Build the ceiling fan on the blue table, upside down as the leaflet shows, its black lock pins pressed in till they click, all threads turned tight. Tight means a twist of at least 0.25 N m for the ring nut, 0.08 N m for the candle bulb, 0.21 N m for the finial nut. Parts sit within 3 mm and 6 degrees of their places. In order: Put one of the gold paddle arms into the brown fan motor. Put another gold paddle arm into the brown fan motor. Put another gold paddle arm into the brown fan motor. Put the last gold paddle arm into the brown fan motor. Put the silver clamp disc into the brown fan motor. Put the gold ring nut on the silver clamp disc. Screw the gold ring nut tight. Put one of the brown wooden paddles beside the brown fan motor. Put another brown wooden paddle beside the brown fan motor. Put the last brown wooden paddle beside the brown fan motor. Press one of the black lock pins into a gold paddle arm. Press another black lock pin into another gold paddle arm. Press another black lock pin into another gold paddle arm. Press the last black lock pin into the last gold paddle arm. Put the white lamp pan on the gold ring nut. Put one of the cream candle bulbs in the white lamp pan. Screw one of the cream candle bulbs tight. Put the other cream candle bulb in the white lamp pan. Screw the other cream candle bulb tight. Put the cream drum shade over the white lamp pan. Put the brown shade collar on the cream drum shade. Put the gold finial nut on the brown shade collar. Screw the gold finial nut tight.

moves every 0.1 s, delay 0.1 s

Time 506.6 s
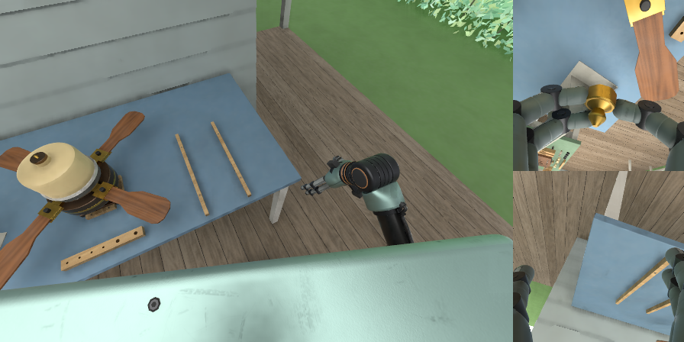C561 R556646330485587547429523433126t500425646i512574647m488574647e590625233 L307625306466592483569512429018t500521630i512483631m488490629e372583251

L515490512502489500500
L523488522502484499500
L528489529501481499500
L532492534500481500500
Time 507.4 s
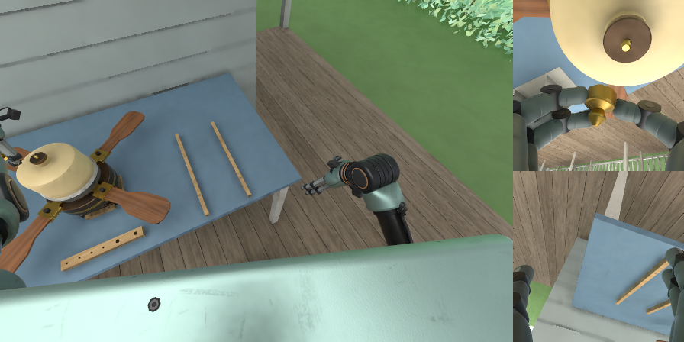C561 R555646330485587547429523433126t500425646i512574647m488574647e590625233 L330621330474592469592514464018t500521630i512483631m488490629e388581282

L517500515498496504500
L509499507499498502500
hold
hold
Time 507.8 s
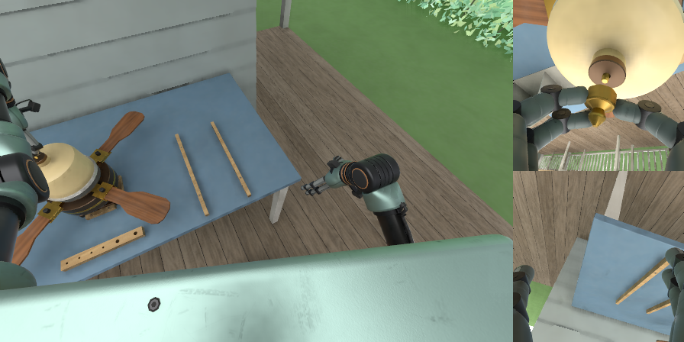C561 R555646330485587547429523433126t500425646i512574647m488574647e590625233 L334621334472590466593517467018t500521630i512483631m488490629e392579287

hold
hold
L501500498
L501503498500499500500i500512494m500502500
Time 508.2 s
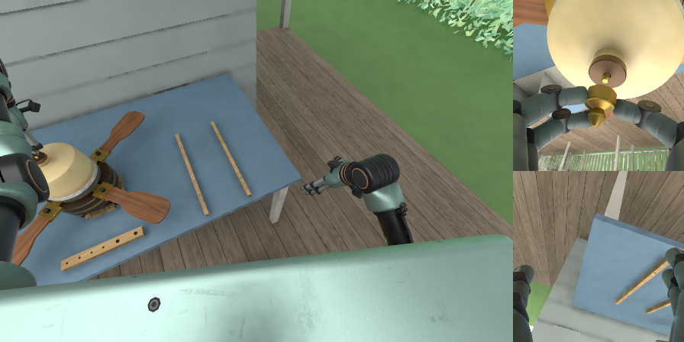C561 R555646330485587547429523433126t500425646i512574647m488574647e590625233 L334621334472590466593517467018t500521630i512483631m488490629e392580287

L501504498
L501504498
L501504498
L501504499
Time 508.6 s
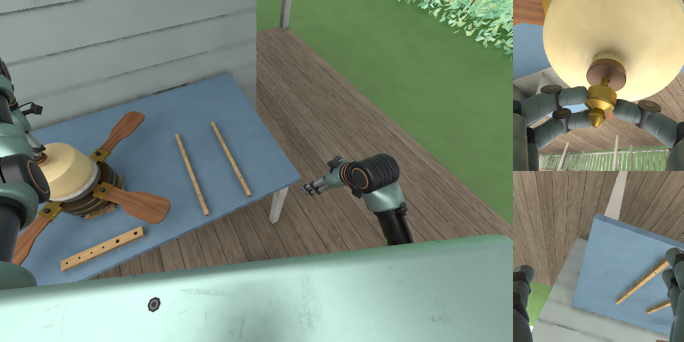C561 R555646330485587547429523433126t500425646i512574647m488574647e590625233 L334624334472590466593516468017t500521630i512483631m488490630e393580287

L501504499
L501502499500500501500
L501501499
L501500499500500500500
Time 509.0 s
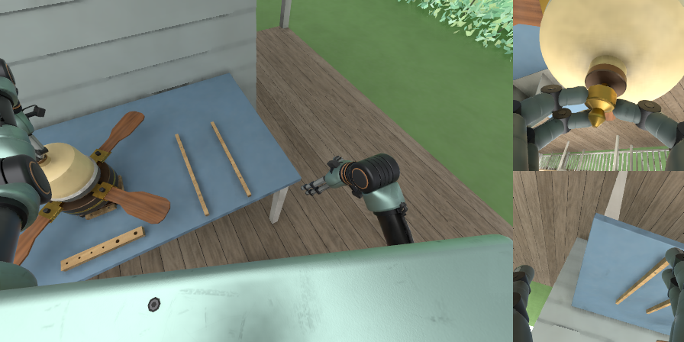C561 R555646330485587547429523433126t500425646i512574647m488574647e590625233 L334625334472590466593517468017t500521630i512483631m488490630e393580287

L501501499
L501502499
L501499499
hold
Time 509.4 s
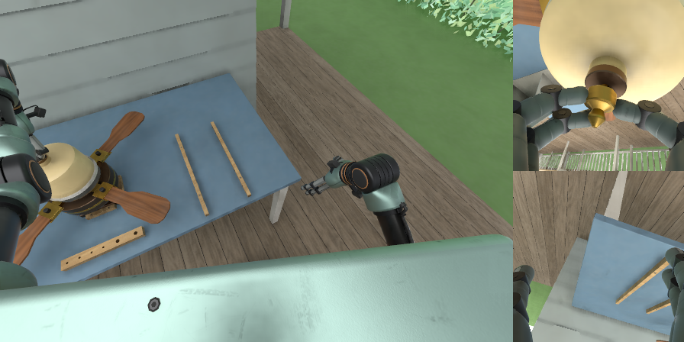C561 R555646330485587547429523433126t500425646i512574647m488574647e590625233 L333625334472590466593517468017t500521630i512483631m488490630e393580288

hold
hold
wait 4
L500499499
L500499498
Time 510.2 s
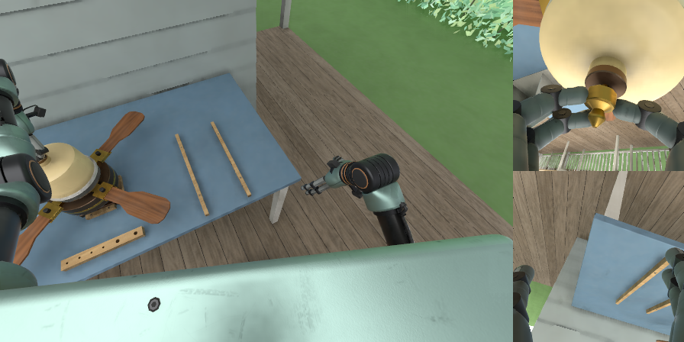C561 R555646330485587547429523433126t500425646i512574647m488574647e590625233 L333625334472590466593517468017t500521630i512483631m488490630e393580288

L500499497
hold
L502498497
L503498497
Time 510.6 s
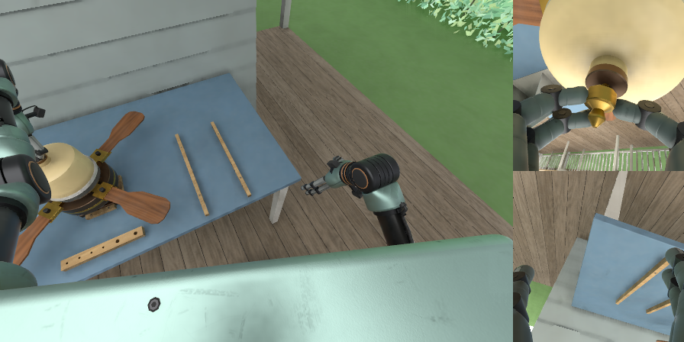C561 R555646330485587547429523433126t500425646i512574647m488574647e590625233 L333625334472590466593517468017t500521630i512483631m488490630e393581287

L503499498
L503499499
L503499501t500492496m500502498
hold
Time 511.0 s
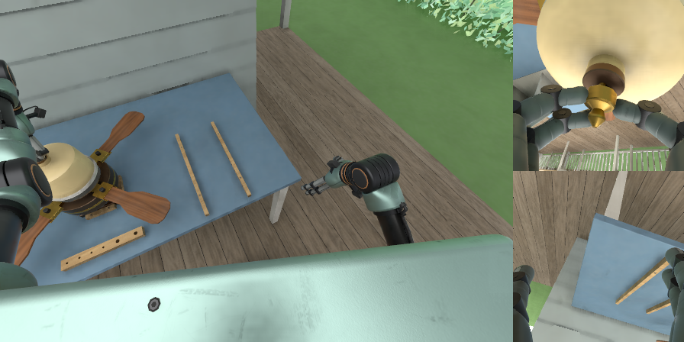C561 R555646330485587547429523433126t500425646i512574647m488574647e590625233 L334626334472590466593517468017t500521630i512483631m488490630e393581287

L502499502
L501499502
L500499502
L499499501
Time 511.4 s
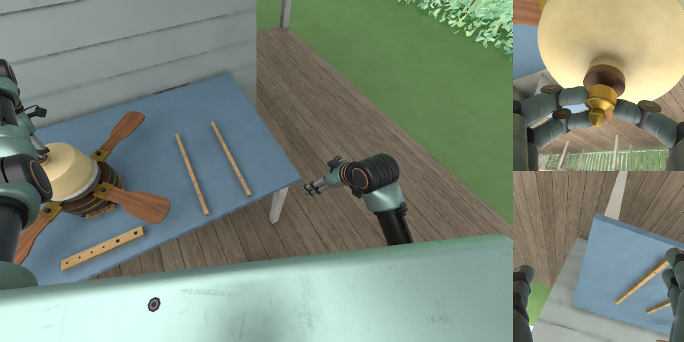C560 R555646330485587547429523433126t500425646i512574647m488574647e590625233 L334625334472590465593517468017t500521630i512483631m488490629e393580288

L499499500
L499499498
L500499496
hold
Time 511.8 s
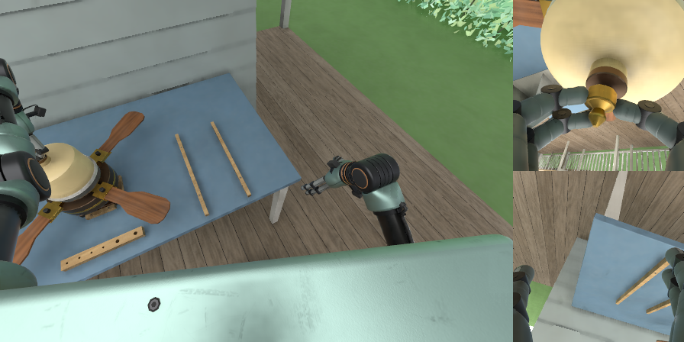C561 R555646330485587547429523433126t500425646i512574647m488574647e590625233 L333625334472590466593517468017t500521630i512484631m488491629e393580287

L502499498
hold
hold
L502499499
hold
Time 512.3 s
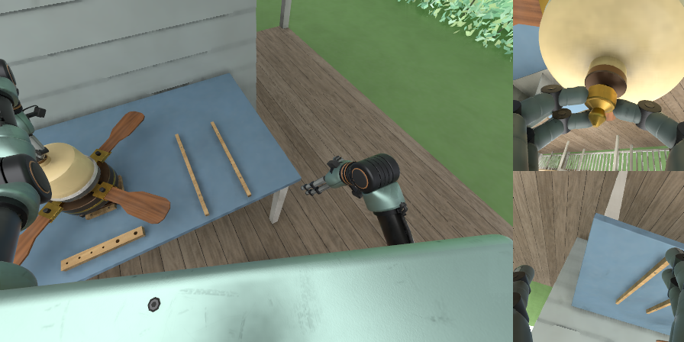C561 R555646330485587547429523433126t500425646i512574647m488574647e590625233 L334625334472590466593517468017t500521630i512484631m488490629e393580287

hold
L500499500
L499499500
L499499499
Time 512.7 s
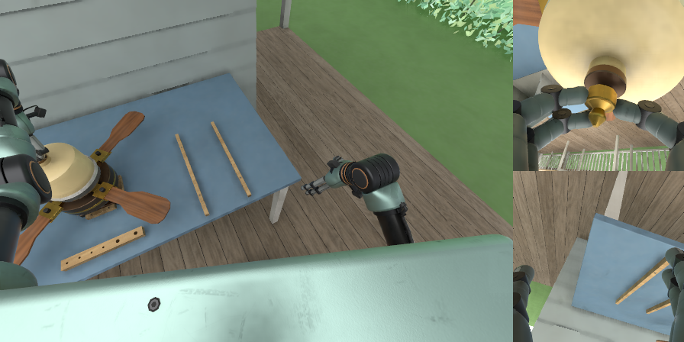C561 R555646330485587547429523433126t500425646i512574647m488574647e590625233 L333626334472590465593517468017t500521630i512484631m488491629e393580288

L499499498
L500499496
L501499496
L503499497
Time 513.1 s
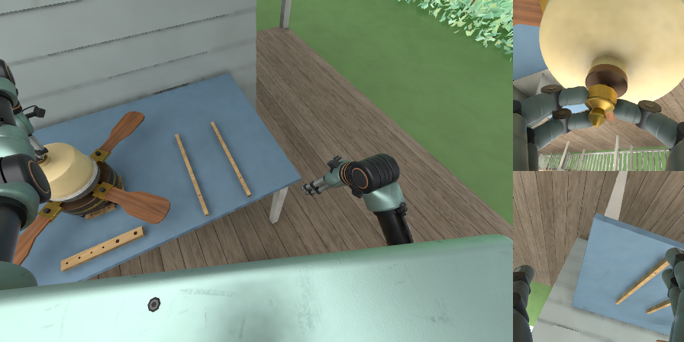C561 R555646330485587547429523433126t500425646i512574647m488574647e590625233 L333626333472590466593517468017t500521630i512484631m488491629e392581286

L504498498
L504498499
L504499501
L503500502
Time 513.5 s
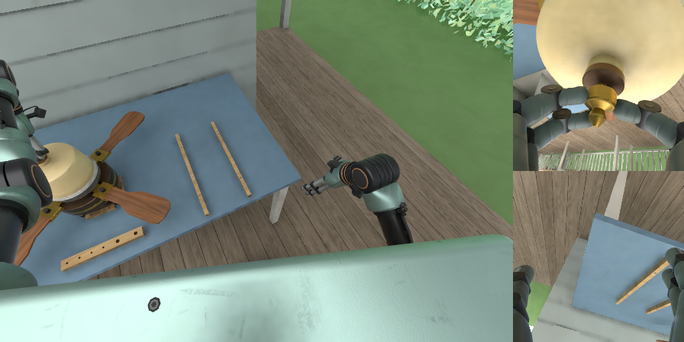C561 R555646330485587547429523433126t500425646i512574647m488574647e590625233 L334625334472590466593517468017t500521630i512484631m488491629e393581287

L501500502
L499499502
L498499502
L497500500
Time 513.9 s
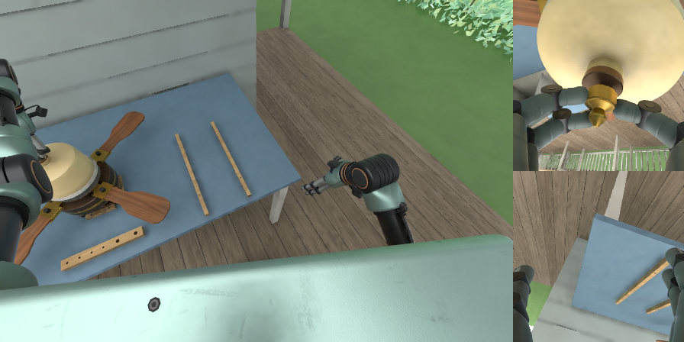C561 R555646330485587547429523433126t500425646i512574647m488574647e590625233 L334625335472590466593517468017t500521630i512484631m488491629e393579288

L497499497
L497499495
L499499495
L502499497
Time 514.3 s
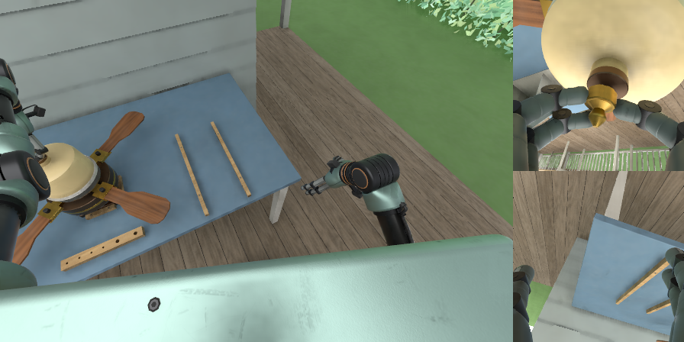C561 R555646330485587547429523433126t500425646i512574647m488574647e590625233 L333625334472590466593517468017t500521630i512484631m488491629e393579287

L504498498
L504498499
Lm500501500
hold
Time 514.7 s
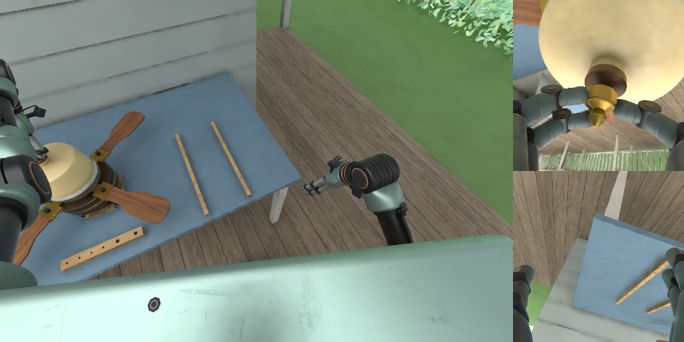C561 R555646330485587547429523433126t500425646i512574647m488574647e590625233 L334625334472590466593517468017t500521630i512484631m488491629e393580287

hold
L501495499
L501492499
L501493498
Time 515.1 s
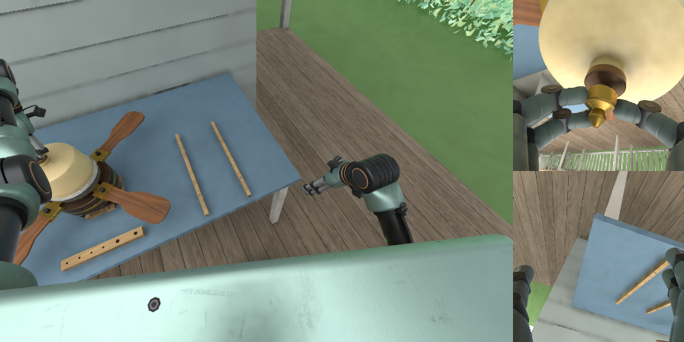C561 R555646330485587547429523433126t500425646i512574647m488574647e590625233 L334624334472590466593517468017t500521630i512484631m488491630e393580287

L501496498
hold
hold
L501499499
L502501499500500501500
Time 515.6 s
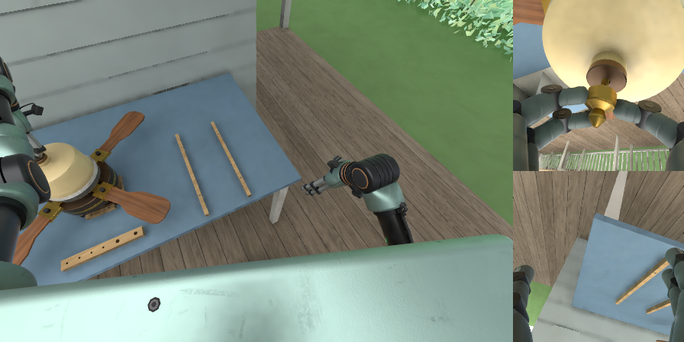C561 R555646330485587547429523433126t500425646i512574647m488574647e590625233 L334623334472590466593517468017t500521630i512484631m488491630e393580287

L502502499
L501503499
L501503499
L501502499
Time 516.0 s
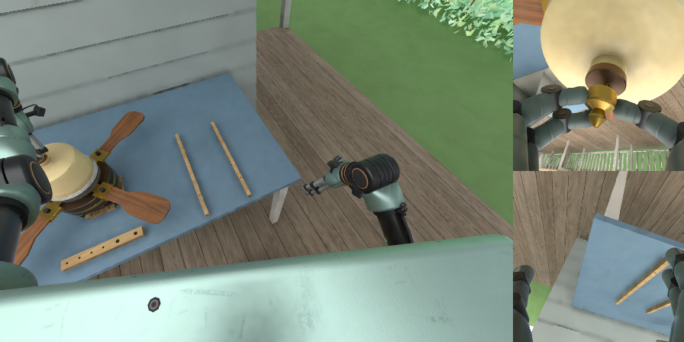C561 R555646330485587547429523433126t500425646i512574647m488574647e590625233 L334625334471589465593517468017t500521630i512484631m488491630e393580287

L501502499
L501498499
hold
hold
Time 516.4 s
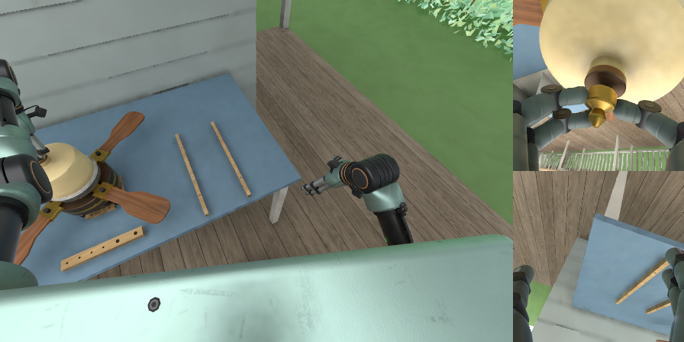C561 R555646330485587547429523433126t500425646i512574647m488574647e590625233 L334625334471589466593517468017t500521630i512484631m488491630e393580287

L501499498
hold
hold
hold
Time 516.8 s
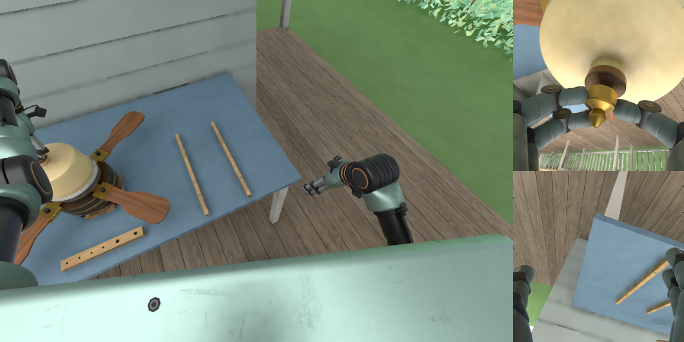C561 R555646330485587547429523433126t500425646i512574647m488574647e590625233 L334625334471589465593517468017t500521630i512484631m488491630e393581287

L499499500
hold
L500499498
hold
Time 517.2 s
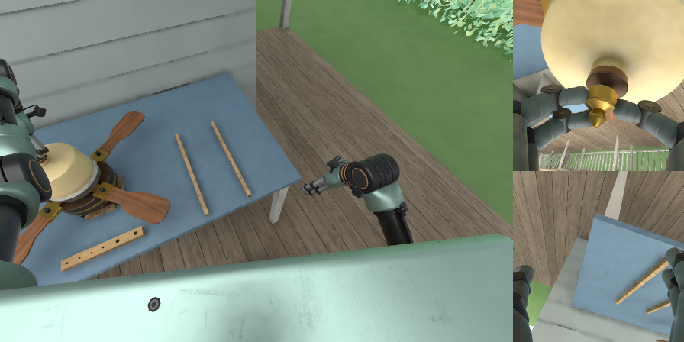C561 R555646330485587547429523433126t500425646i512574647m488574647e590625233 L333625334471589465593517468017t500521630i512484631m488491630e393580287

L501499496
L502499496
L503499497
L504499499
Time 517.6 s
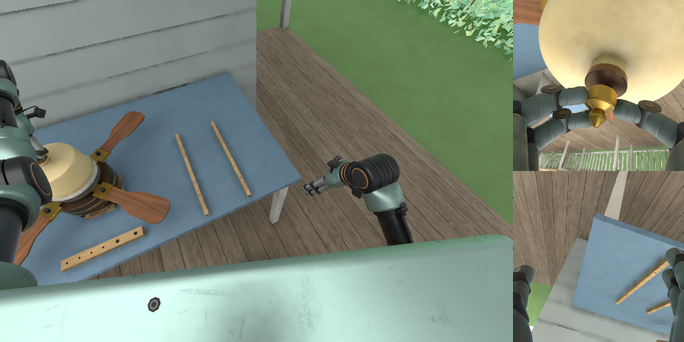C561 R555646330485587547429523433126t500425646i512574647m488574647e590625233 L334626333471589466593518468017t500521630i512484631m488491630e393582286

L504499500
L503499501
L503499502
L502499503
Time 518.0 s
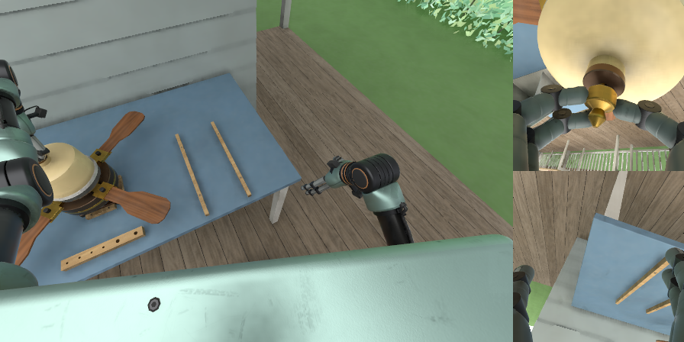C561 R555646330485587547429523433126t500425646i512574647m488574647e590625233 L334626334471589465593518468017t500521630i512484631m488491630e393581287

L501499503
L500499502
L499500500
L498500498
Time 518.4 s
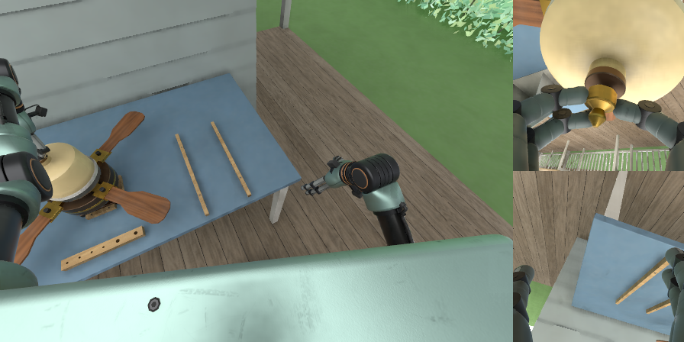C561 R555646330485587547429523433126t500425646i512574647m488574647e589625233 L334625335471589465593517468017t500521630i512484631m488491629e393579288

L498499496
L500499496
L502499498
L503499499
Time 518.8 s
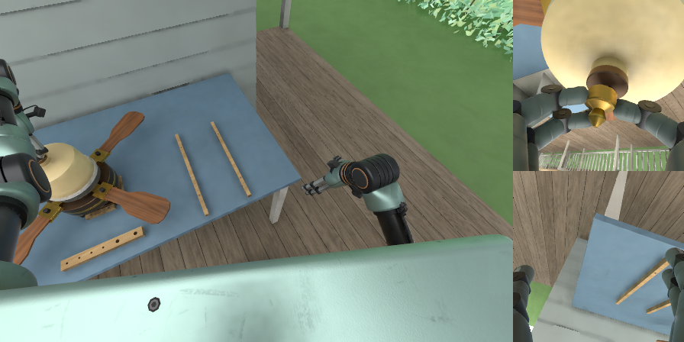C561 R555646330485587547429523433126t500425646i512574647m488574647e590625233 L333625334471589465593517468017t500521630i512484631m488491630e393580287

hold
hold
hold
hold
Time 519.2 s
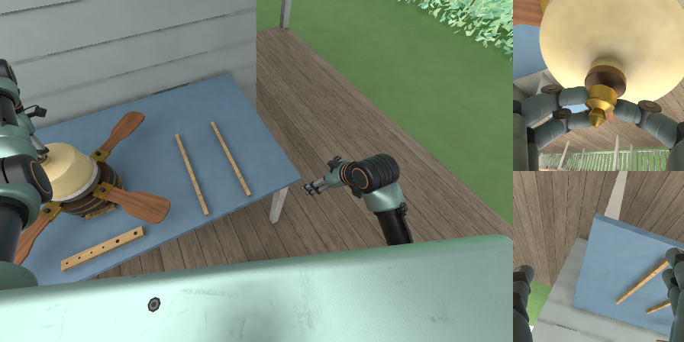C561 R555646330485587547429523433126t500425646i512574647m488574647e590625233 L334625334471589465593517468017t500521630i512484631m488491630e393580287

L501500498
L501501498
L501502499
hold
hold
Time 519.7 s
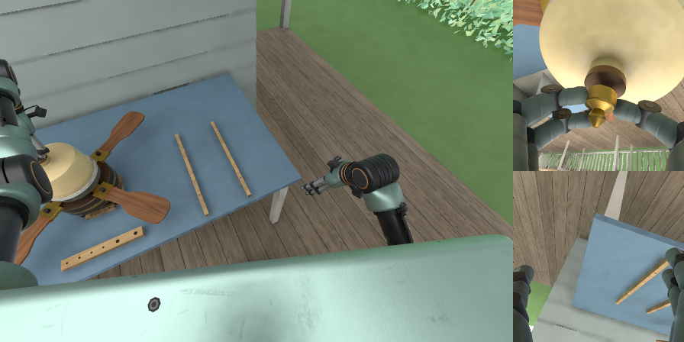C560 R555646330485587547429523433126t500425646i512574647m488574647e589625233 L333625334471589466593518468017t500521629i512483631m488490629e393580288

L501501499
L501500498
L501500499
L501499498
hold
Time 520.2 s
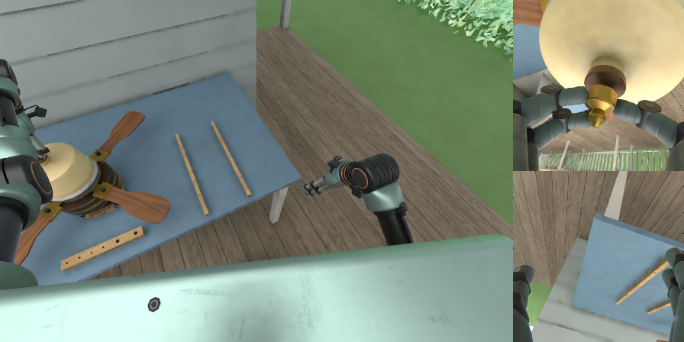C561 R555646330485587547429523433126t500425646i512574647m488574647e590625233 L334625334471589465593517468017t500521629i512484631m488491629e393581287

L499500498
L500501498
L500501498
hold
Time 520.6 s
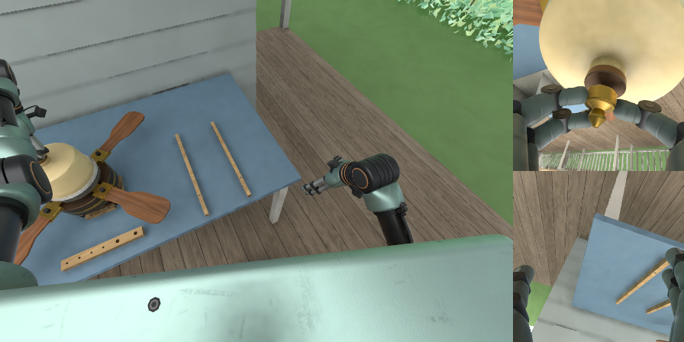C561 R555646330485587547429523433126t500425646i512574647m488574647e589625233 L333625334471589466593518468017t500521629i512483631m488490630e393581287

L499502499
L499500499
L500500500
hold
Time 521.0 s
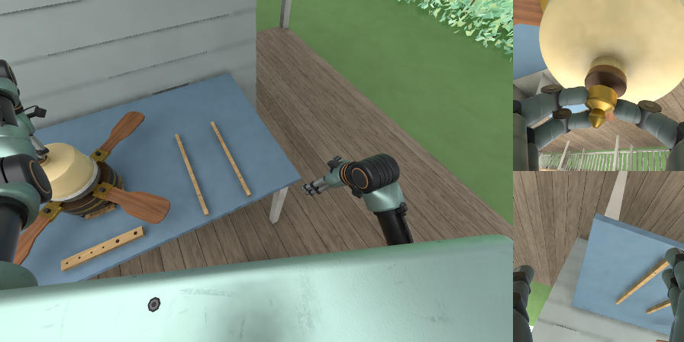C561 R555646330485587547429523433126t500425646i512574647m488574647e589625233 L333625334471589466593517468017t500521629i512484631m488491629e393580288

L501499501
hold
L502499500
L504498498
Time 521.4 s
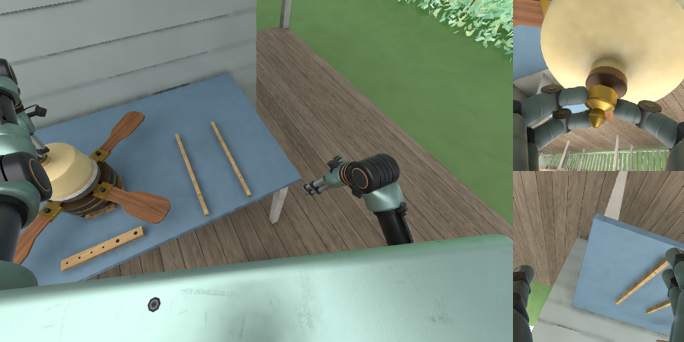C561 R555646330485587547429523433126t500425646i512574647m488574647e590625233 L333625335471589465593517468017t500521630i512484631m488491629e393580288

L503499497
L501500497
L500501498
L500502498
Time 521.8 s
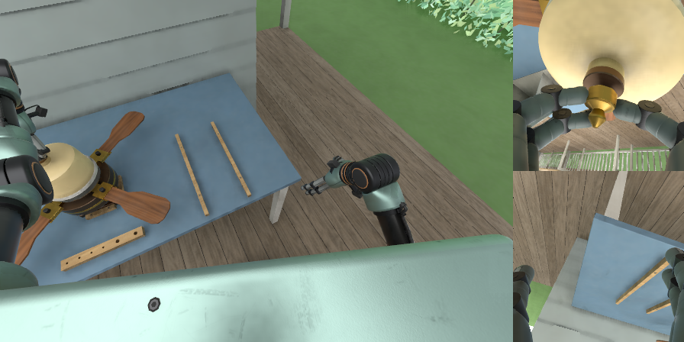C561 R555646330485587547429523433126t500425646i512574647m488574647e590625233 L334625334471589466593518468017t500521630i512484631m488491629e393581287

hold
L500501498
L500500497
L499500496
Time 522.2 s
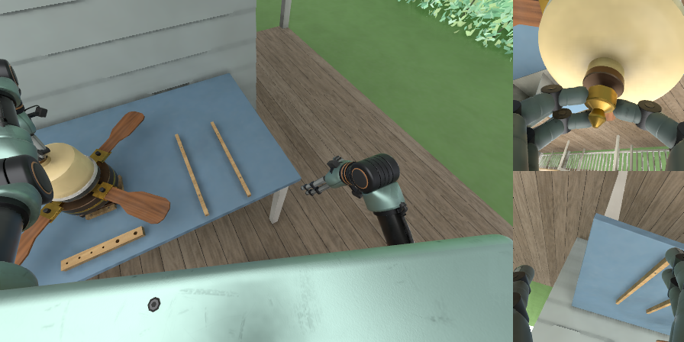C561 R555646330485587547429523433126t500425646i512574647m488574647e590625233 L334625334471589466593518468017t500521629i512484631m488491629e393581287

hold
L500499497
hold
L501500498
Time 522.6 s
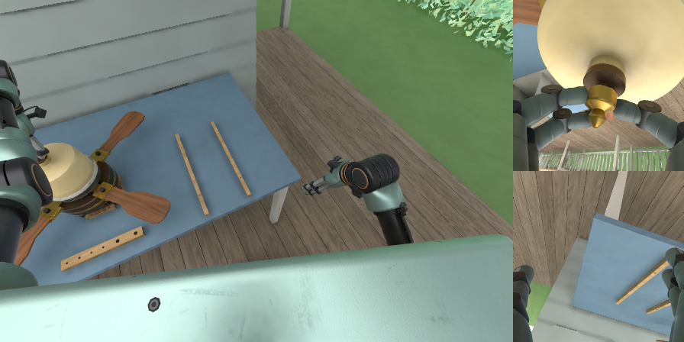C561 R555646330485587547429523433126t500425646i512574647m488574647e590625233 L334626334471589465593517468017t500521630i512484631m488491630e393581286

L501501499
L501501499
L501502498t500492497i500512494m500503498
L501503498
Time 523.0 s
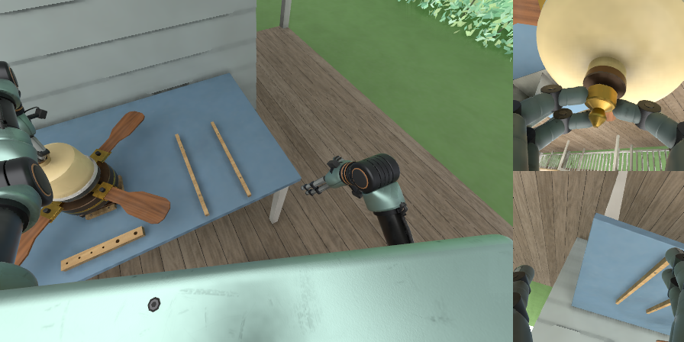C561 R555646330485587547429523433126t500425646i512574647m488574647e590625233 L333627334471589466593518468017t500521629i512483631m488492629e393582286

L501503499
L501503499
L501504499
hold
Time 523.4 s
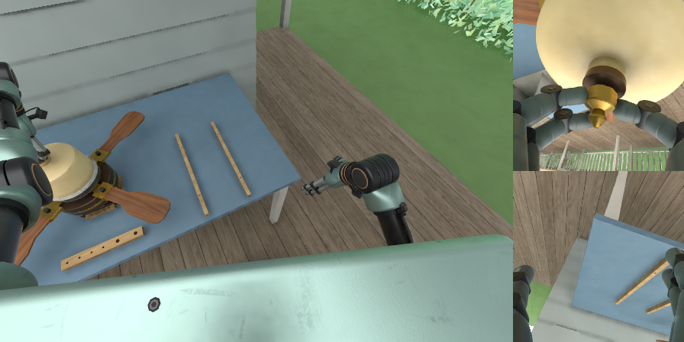C560 R555646330485587547429523433126t500425646i512574647m488574647e589625233 L333627334471589466593518468016t500521629i512484631m488492628e392581287

L501503499500500499500m500501500
hold
L501502499501501499500
L501501498
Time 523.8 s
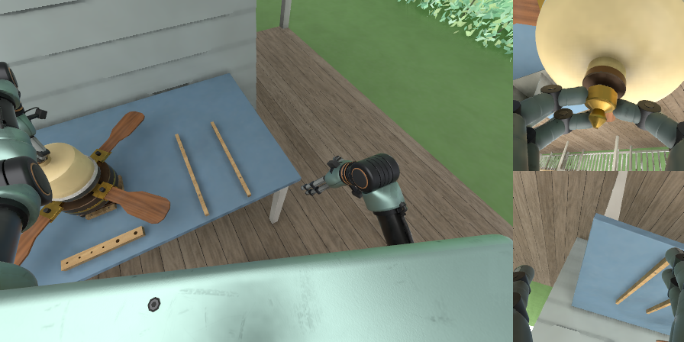C560 R555646330485587547429523433126t500425646i512574647m488574647e589625233 L333627334472590467593517468016t500521630i512484631m488492629e392582286

hold
L500500499
L500499500
hold
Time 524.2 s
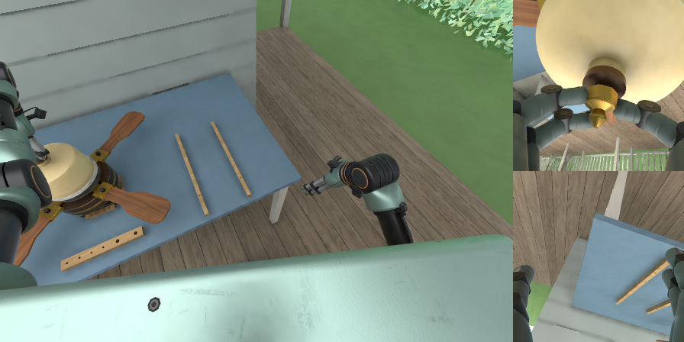C561 R555646330485587547429523433126t500425646i512574647m488574647e590625233 L333626334472590467593517468016t500521630i512484631m488492629e392581286

L501499499
L502498499
L502500499
L502501499
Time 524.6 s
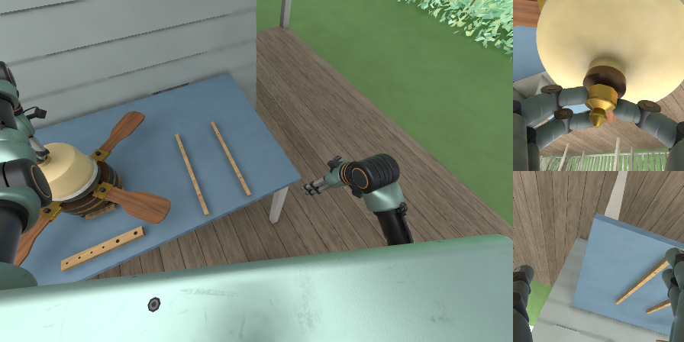C561 R555646330485587547429523433126t500425646i512574647m488574647e590625233 L334626334472590467593517468016t500521630i512484631m488492629e392582286

Li500511494m500499500
L502502500t500493496
L502501499
L503500498i500512494m500500501
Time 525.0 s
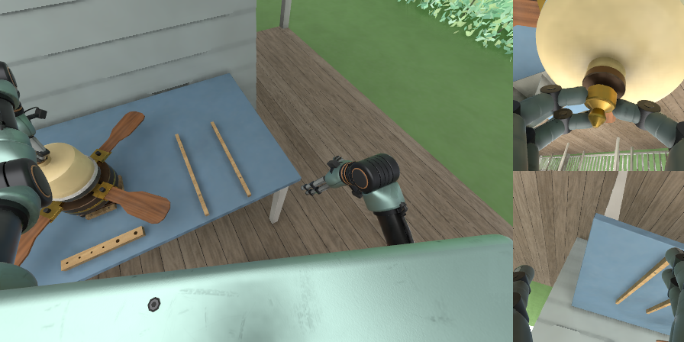C560 R555646330485587547429523433126t500425646i512574647m488574647e590625233 L334627334472590467593517468017t500521630i512483631m488491629e392582286

Lt500492497m500501501
L502499499
L502499497t500492496m500501500
hold
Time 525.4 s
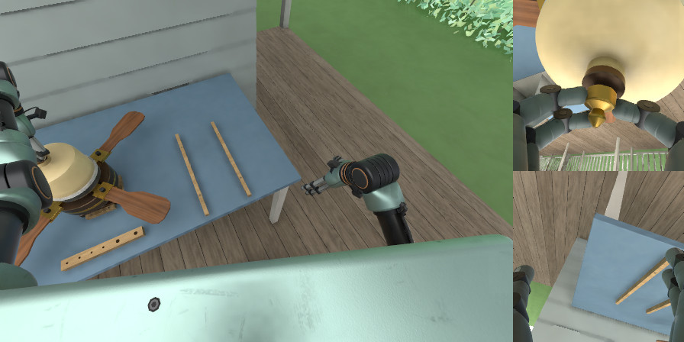C561 R555646330485587547429523433126t500425646i512574647m488574647e590625233 L334626333472590467593517468016t500520630i512483631m488491629e392583285

L501498497
L500498497
L499499497
L500500497
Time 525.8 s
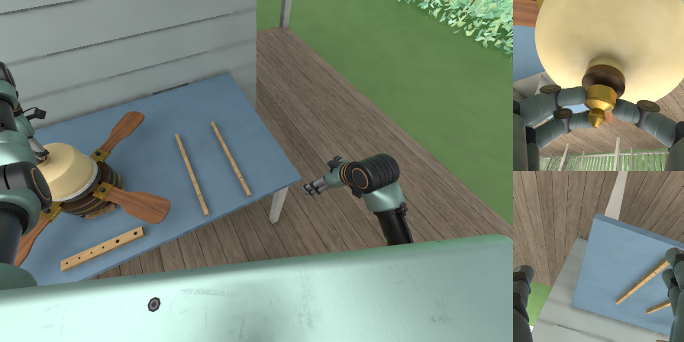C561 R555646330485587547429523433126t500425646i512574647m488574647e590625233 L334626333472590467593517468016t500520630i512483631m488492629e392582285

L500501497
hold
L500502497
hold
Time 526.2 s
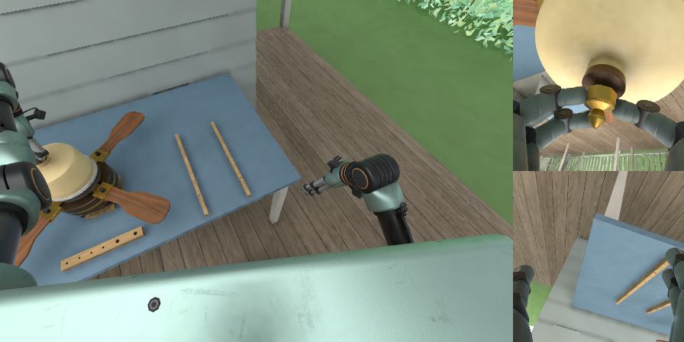C561 R555646330485587547429523433126t500425646i512574647m488574647e590625233 L333627333472590467593517468016t500520629i512483630m488492629e392583285

L499502497
L499501498
L498500498
L499501498
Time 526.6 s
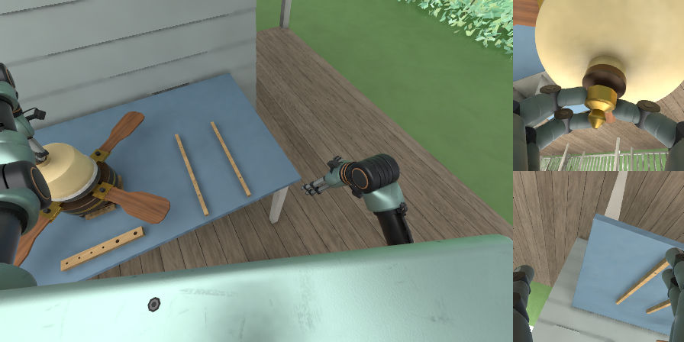C561 R555646330485587547429523433126t500425646i512574647m488574647e589625233 L333627333472590467593517468016t500520629i512483630m488492629e392582285

L500502498m500501499
hold
L500503498
hold
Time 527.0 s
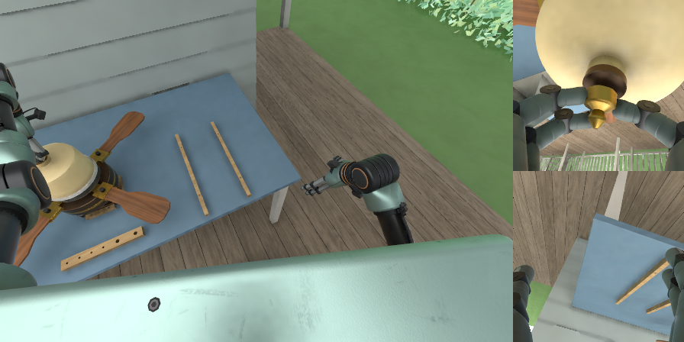C561 R555646330485587547429523433126t500425646i512574647m488574647e589625233 L333627333472590467593517468016t500520629i512483630m488492628e392582285

L500503499
L499501500
hold
L500502499
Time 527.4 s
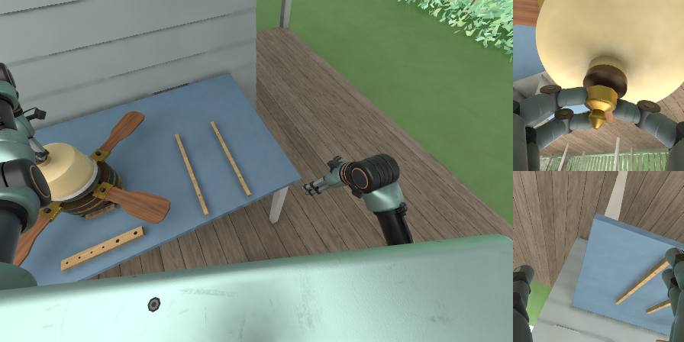C560 R555646330485587547429523433126t500425646i512574647m488574647e589625233 L333627333472590467593517468016t500521629i512483630m488493628e392581286

L500503499
hold
L500504499
L500503500
